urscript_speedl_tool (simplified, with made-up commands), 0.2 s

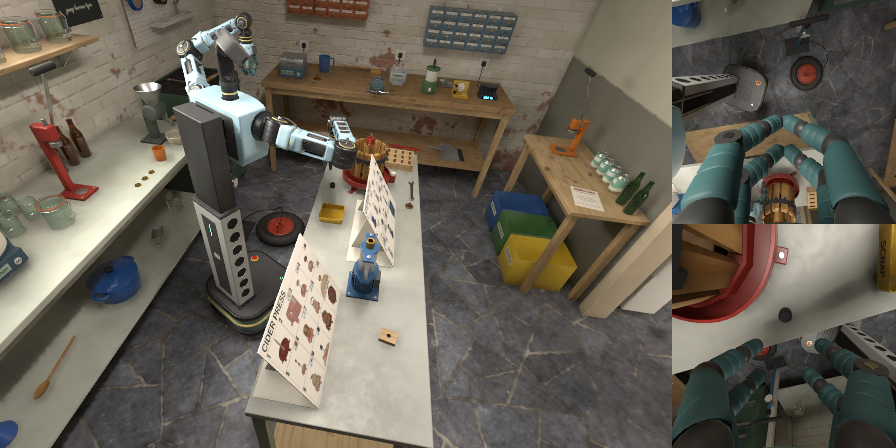R 26 876 1461, -8 99 8, -47 3 -88, 53, tips 19 -29 131, 19 40 131, -19 29 131, -19 -29 131. L -397 564 1749, 0 100 0, 33 0 94, 0, tips 19 5 130, 19 -8 130, -19 -6 131, -19 6 130. Base. Camera 1022, 4 66 75, 100 -6 0

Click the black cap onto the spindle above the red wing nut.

right: speedl(in_tool([0.020, 0.008, 0.232, -0.12, 0.25, -0.61]), a=5)
right: rq_move(161)
right: set_thumb([0.002, 0.017, -0.002])
right: set_index([0.000, -0.025, -0.002])
right: set_middle([0.000, -0.027, -0.006])
right: set_ring([0.000, 0.023, -0.005])
left: speedl(in_tool([0.000, 0.000, 0.000, 0.00, 0.00, 0.00]), a=5)
left: rq_move(255)
left: set_thumb([0.000, 0.000, 0.000])
left: set_index([0.000, 0.000, 0.000])
left: set_middle([0.000, 0.000, 0.000])
left: set_ring([0.000, 0.000, 0.000])
set_base([0.000, 0.000, 0.00])
